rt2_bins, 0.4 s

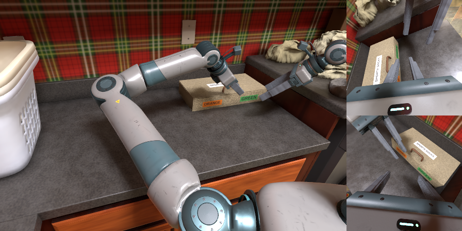R 641 -11 139, 28 61 -74, 91 -42 0, 100. L 657 100 136, 46 -58 -67, -88 -39 -27, 34. Base. Camera -167 284 524, 83 9 -55, 12 -99 2

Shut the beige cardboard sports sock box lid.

0 128 128 128 128 128 128 55 119 124 128 128 128 128 187 128 128 128
